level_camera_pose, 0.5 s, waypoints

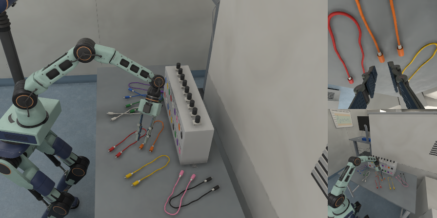R -50 1054 1042, -21 82 -54, 93 0 -37, 29. Base. Camera 1972, 3 64 77, 100 -5 0
R487763511479582446593500463029 B500500500

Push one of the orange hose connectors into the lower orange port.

R488772511479582447593500463029
